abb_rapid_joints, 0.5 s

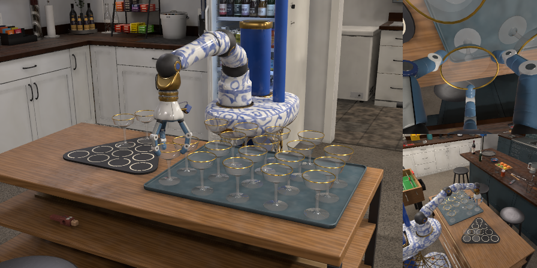R joints -21 63 -40 46 38 73 -58, 717 77 123, 13 3 -99, 64 76 11, 74, tips 0 -46 146, 39 22 146, -39 24 146. Torso joints 590. Base. Camera 1925 849 633, -84 -45 -31, -47 88 -2
MoveAbsJ [-20.6,62.8,-39.6,45.9,38.0,72.8,-57.7], vmax, fine, tool0;
g_MoveTo 74.4;
Set_thumb [0.0,-45.7,146.0];
Set_index [38.5,22.0,145.9];
Set_middle [-39.0,23.7,146.2];
Set_torso [589.5];
Set_base [0.0,0.0,0.0];

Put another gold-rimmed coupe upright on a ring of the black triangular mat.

MoveAbsJ [-19.0,55.4,-39.6,55.7,36.2,71.3,-64.6], vmax, fine, tool0;
g_MoveTo 59.9;
Set_thumb [0.0,-36.1,144.3];
Set_index [28.1,16.6,144.2];
Set_middle [-28.0,14.7,144.2];
Set_base [0.1,0.0,0.0];
